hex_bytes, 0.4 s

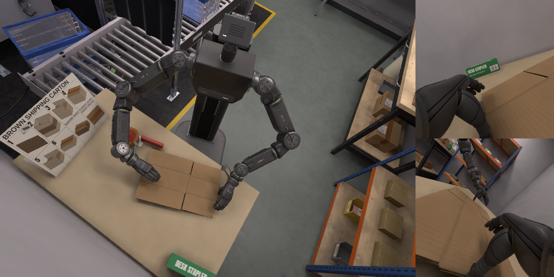R -87 1141 391, 32 93 -17, 83 -36 -43, 81, tips 11 -15 101, 18 89 104, 3 89 105, -10 90 102, -23 87 86. L 249 1161 281, -48 84 -26, 17 38 91, 81, tips -5 5 100, 17 -88 105, 3 -90 105, -11 -90 102, -24 -88 86. Base. Camera 1972, 16 87 47, 98 -18 0

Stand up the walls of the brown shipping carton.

7F48117C78008008000D3800800800800800800800800800800800800800800800800800800800800800016800800800800800800800800800800800800800800800800800800
